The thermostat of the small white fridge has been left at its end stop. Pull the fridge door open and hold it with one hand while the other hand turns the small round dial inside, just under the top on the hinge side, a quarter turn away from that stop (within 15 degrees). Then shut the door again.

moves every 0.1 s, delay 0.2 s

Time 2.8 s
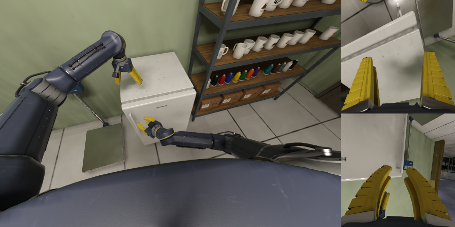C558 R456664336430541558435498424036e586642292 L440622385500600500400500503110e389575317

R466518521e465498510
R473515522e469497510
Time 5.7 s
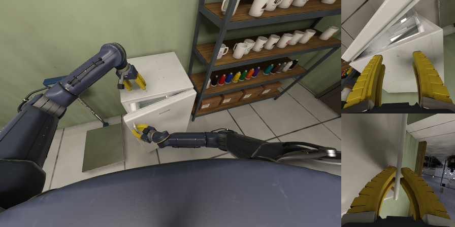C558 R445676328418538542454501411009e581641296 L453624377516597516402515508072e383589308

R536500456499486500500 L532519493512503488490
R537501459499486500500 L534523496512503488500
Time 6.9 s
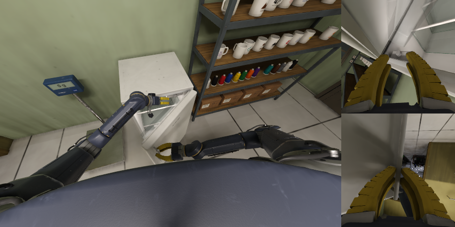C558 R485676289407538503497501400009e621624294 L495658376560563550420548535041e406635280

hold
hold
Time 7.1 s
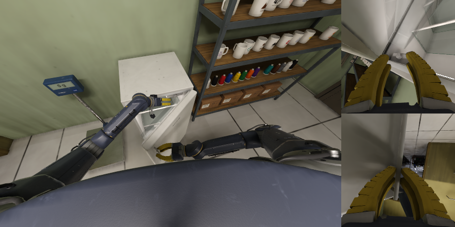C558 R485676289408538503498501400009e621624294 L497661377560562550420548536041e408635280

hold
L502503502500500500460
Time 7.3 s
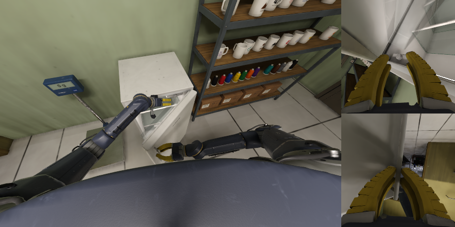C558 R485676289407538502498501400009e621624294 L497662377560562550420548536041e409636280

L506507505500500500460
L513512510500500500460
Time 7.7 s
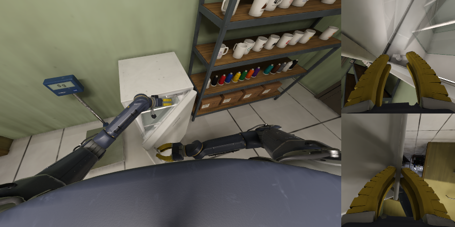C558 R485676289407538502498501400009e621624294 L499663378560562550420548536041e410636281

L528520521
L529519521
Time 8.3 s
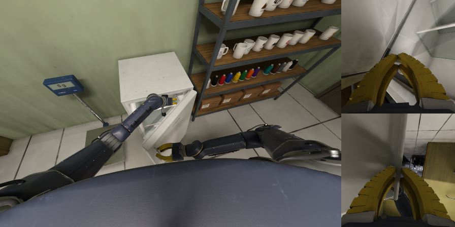C558 R485676289407538502498501400009e621624294 L515676390560562550420548535000e430635290

L508505505
L502501504
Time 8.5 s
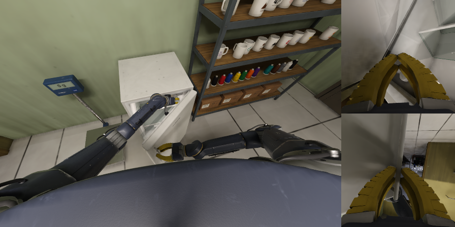C558 R485676289407538502498501400009e621624294 L519678392560562550420548535000e435634293

L500498503
L499496503
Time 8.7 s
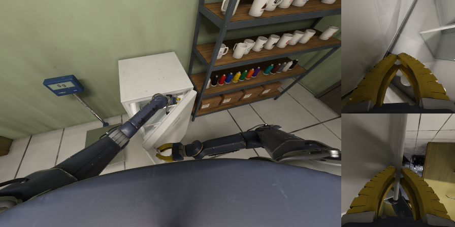C558 R485676289407538502498501400009e621624294 L522680394560562550420548535000e437633294

L500496504
hold
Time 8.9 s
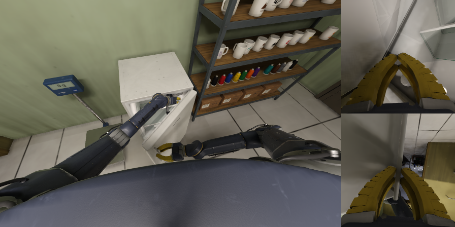C558 R485676289407538502498501400009e621624294 L522679395560562551420548535000e438633294

hold
L497497502
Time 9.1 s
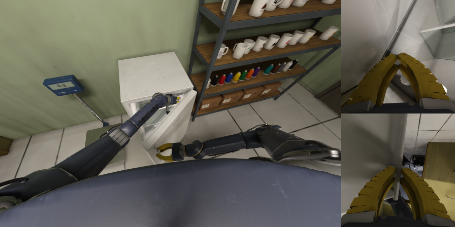C558 R485676289407538502498501400009e621624294 L521679395559563550420548535000e438632295

L495496501
L492495500
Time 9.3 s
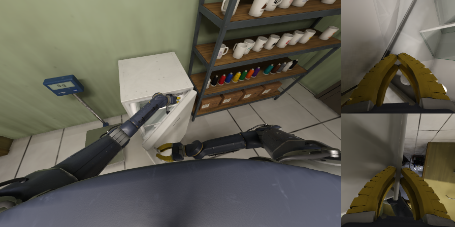C558 R485676289407538502498501400009e621624294 L521679395559563551420548535000e438633295

L490494499
L489495499
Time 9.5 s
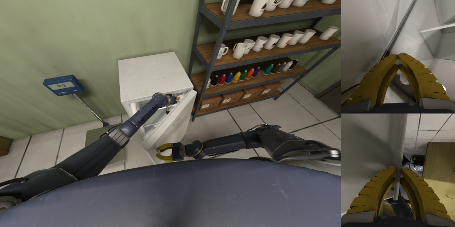C558 R485676289407537502498501400009e621624294 L521679395559563551420548535000e437633294

L491495500
L494496500
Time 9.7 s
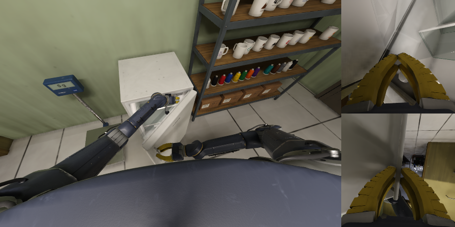C558 R485676289407537502498501400009e621624294 L519678395559563551420548535000e435633294

L496497500
L497500498
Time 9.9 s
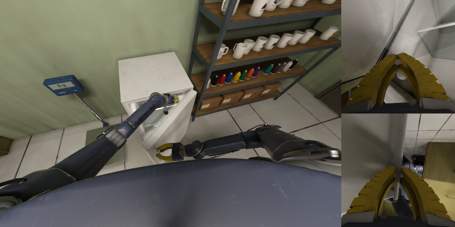C558 R485676289407537502498501400009e621624294 L517678394559563550420548535000e433633293

L498502495
L498502492
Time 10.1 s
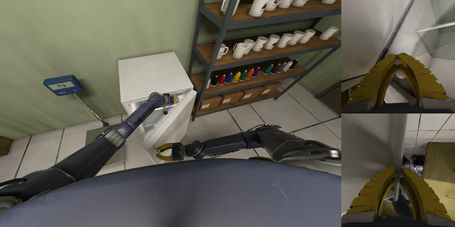C558 R485676289407537502498501400009e621624294 L516677394559563550420548535000e433633293

L497499491
L493495488
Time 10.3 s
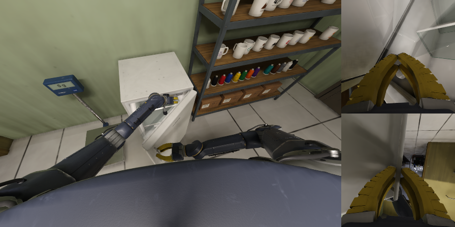C558 R485676289407537502498501400009e621624294 L516678393560562551420548535000e432634292

L488493484500500500540
L484490485
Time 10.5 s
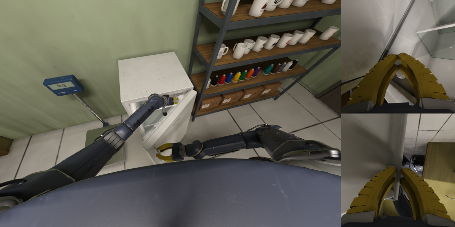C558 R485676289407537502498501400009e621624294 L515677391559562551420548535000e431635291

L483489487
L485490491
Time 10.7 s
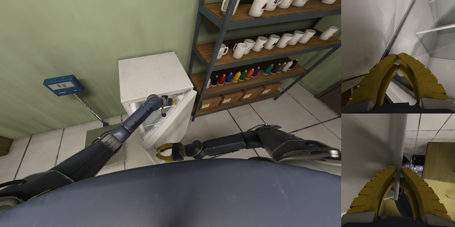C558 R485676289407537502498501400009e621624294 L513676388559562551419548535000e427636288

L489493495
L494497498
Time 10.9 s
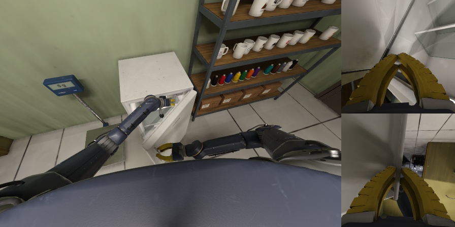C558 R485676289407537502498501400009e621624294 L509673385559562551419548535002e423637285

hold
hold
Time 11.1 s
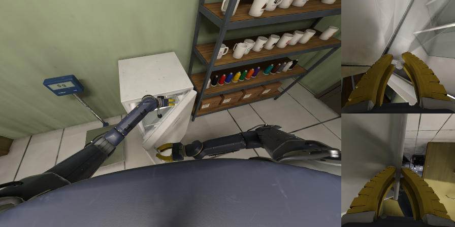C558 R485676289407537502498501400009e621624294 L507672384559562551419548535021e420637284

hold
hold
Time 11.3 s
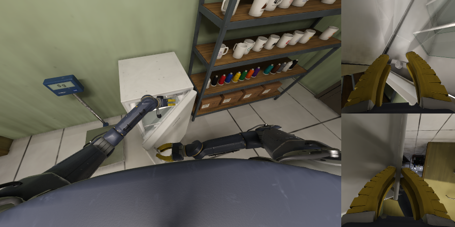C558 R485676289407537502498501400009e621624294 L506671384559562551420548535041e419637284

hold
L497494497
L494486494
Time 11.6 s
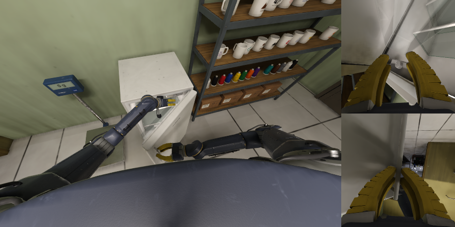C558 R485676289407537502498501400009e621624294 L506672384559562551420548535041e419637284

L489475491
L486466489
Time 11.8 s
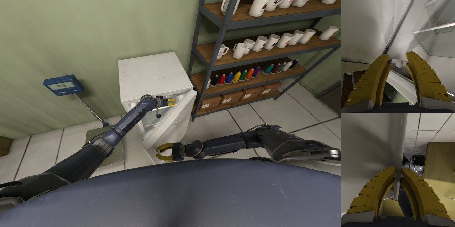C558 R485676289407537502498501400009e621624294 L505670383559562551420548535041e418637284

R494500499499501500500 L482460490
R489500502499502500500 L481457493500501500540e478489503
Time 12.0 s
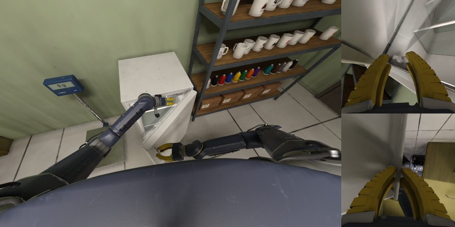C558 R485676289407537502498501400009e621624294 L502663381559562551419548535041e415636283

R481500508499504500500 L480456497500501500540
R473500513499506500500e477513504 L480456500500500499540
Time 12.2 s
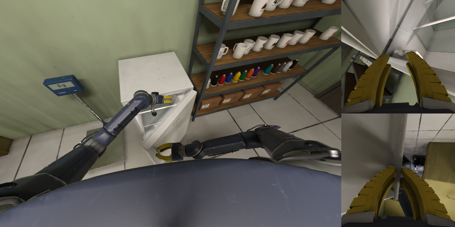C558 R484676290407538503497501400009e621624294 L498654379559562551419548535041e410635283

R465500520499508501500e469517503 L479456503500500499540
R460500526500510501500e464520501 L480457505499501500540
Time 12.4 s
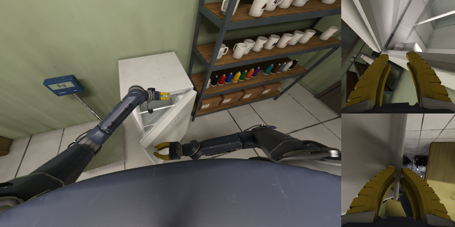C558 R480676292408538507493500400009e618626295 L494645378559562551420548535048e405632284

R458500531500512501500e460520500 L481461507499501500540
R458500534500512501500e459519500 L484467507500500500529
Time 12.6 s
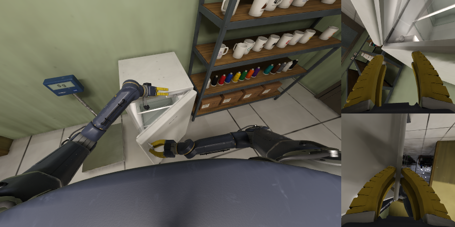C558 R473676298408538513486500401009e612629296 L489635379559562551420548535074e401628287

R460500536500512501500 L489477505
R462500537499512501500 L494486504
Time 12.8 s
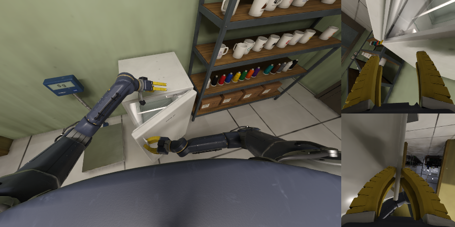C558 R464676305410538522477500403009e603633296 L485627380560562551420548535091e397623290

R464500539499512500500 L497494502
R465500541500512500500e457510500
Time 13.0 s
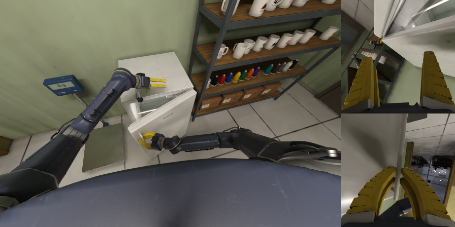C558 R456676314412538530468500405009e595637296 L483623381559562551420548535110e394619292

R468500541500512501500e458508500 L500500500
R471500540500511501500
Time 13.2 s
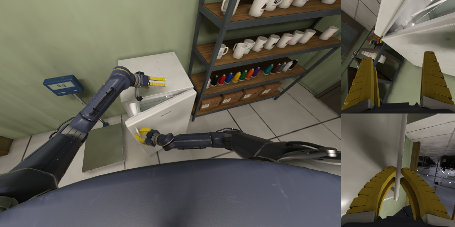C558 R449676323416538538459500409009e586640296 L483622382559562551420548535110e394618293

R475500537500510501500
R479500533500509500500
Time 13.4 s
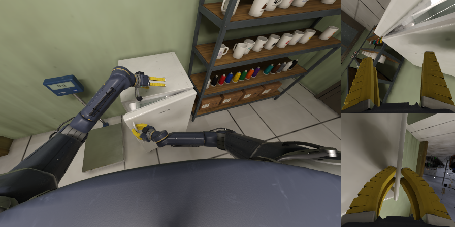C558 R443676332419538545451500413009e577641297 L483622382559562551420548535110e394618293

R483500527500507500500
R486500523500506501500e478499501
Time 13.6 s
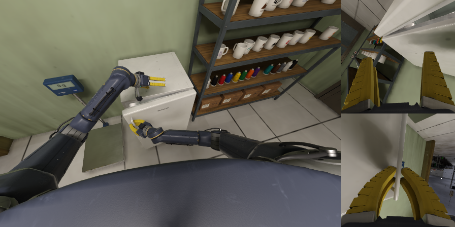C558 R438676341423538551445500417009e570642297 L483622382559562551420548535110e394618293

R489500516500504501500
R493501506499502500500
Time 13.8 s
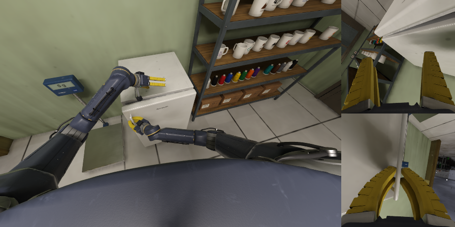C558 R435676347426538555440501420009e564642297 L483622382559562551420548535110e394618293

hold
R496500501
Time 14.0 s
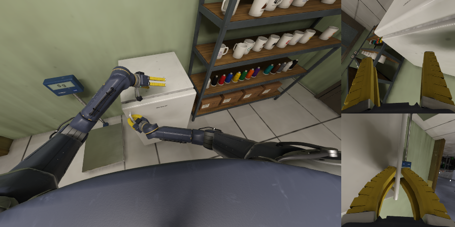C558 R434676350427537558438501421009e560642298 L483622382559562551420548535110e394618293

hold
hold
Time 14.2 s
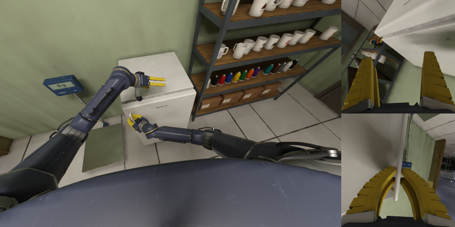C558 R434676350428538558438501422010e560642298 L483622382559562551420548535110e394618293

R497499500500500501534
hold
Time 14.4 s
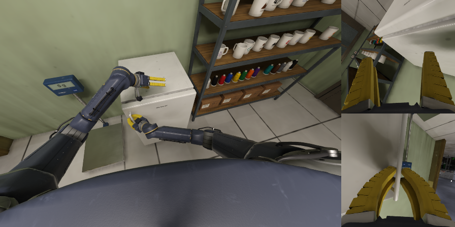C558 R434676351428538558438501422010e560642298 L483622382559562551420548535110e394618293

hold
hold
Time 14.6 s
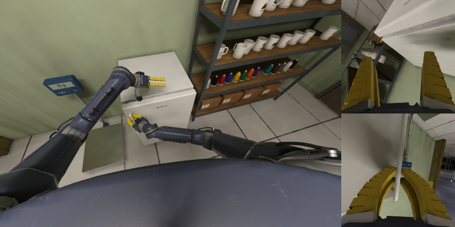C558 R434676350428538558438501422010e560642298 L483622382559562551420548535110e394618293

hold
hold
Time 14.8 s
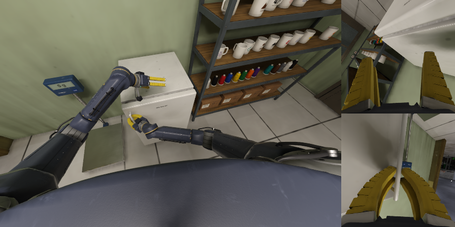C558 R434676350428538558438501422013e560642298 L483622382559562551420548535110e394618293

hold
R502501503500501500500 L500500500
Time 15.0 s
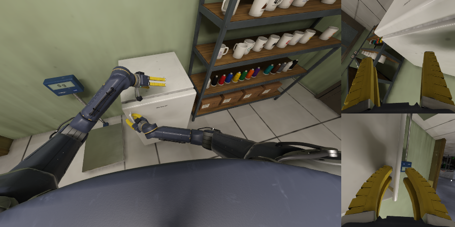C558 R433676350427537558438500422036e559642298 L483622382560562551420548535110e394618293

R504500501
R508498496
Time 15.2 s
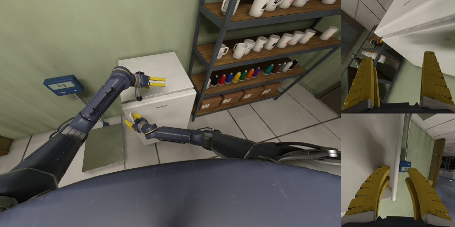C558 R432676350427537557438500421043e559642297 L483622382560562551420548535110e394618293

R514495490
R519491482
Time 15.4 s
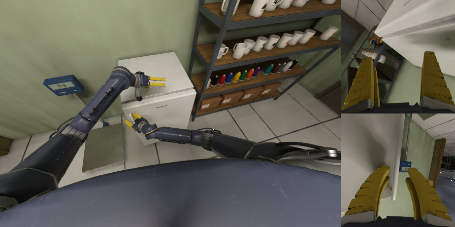C558 R433676349428537558438500422045e559642297 L483622382560562551420548535110e394618293

R524488477500500500540
R527488472500500500540e531504488
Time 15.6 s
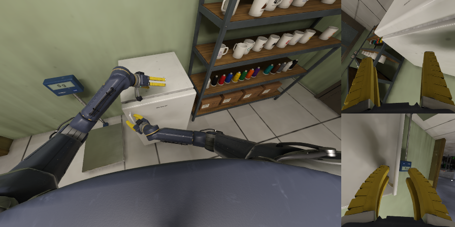C558 R437674346428537558438500422045e562643296 L483622382560562551420548535110e394618293

R528488470500500500540
R527488470500500500540
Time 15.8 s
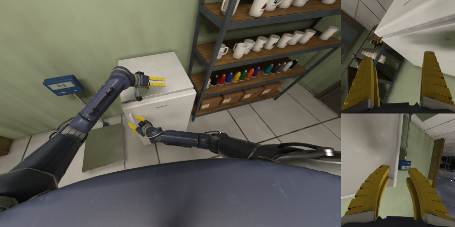C558 R442671341428538558438500422045e569644293 L483622382560562551420548535110e394618293

R522490474500500500540
R515494482500500501540
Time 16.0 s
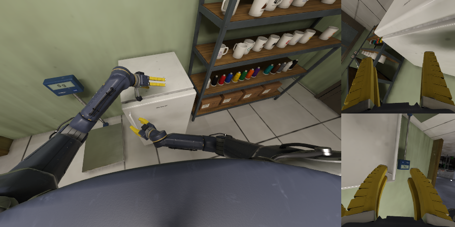C558 R449669334428538558438500422061e575645290 L483622382560562551420548535110e394618293

R507497490500500501529
R503499496
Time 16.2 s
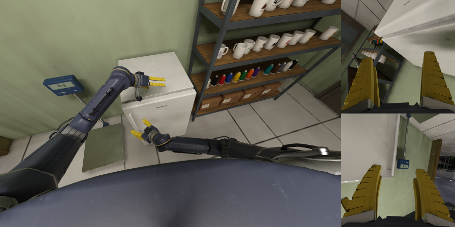C558 R453667329428538558438500422088e581646286 L483622382560562551420548535110e394618293

hold
hold
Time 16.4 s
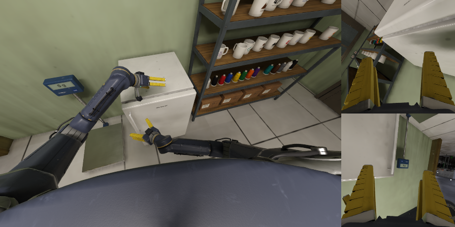C558 R454666327427538558438500422110e583646284 L483622382560562551420548535110e394618293

hold
hold
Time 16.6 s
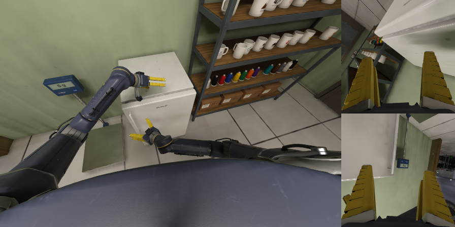C558 R454666327427537558438500422110e583647284 L483622382560562551420548535110e394618293

hold
hold
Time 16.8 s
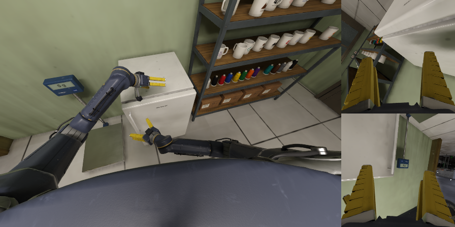C558 R454666327427537558438500422110e583647284 L483622382559562551420548535110e394618293

hold
hold
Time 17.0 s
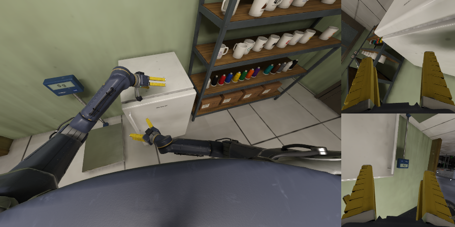C558 R454666327427537558438500422110e583647284 L483622382559562551420548535110e394618293

hold
hold
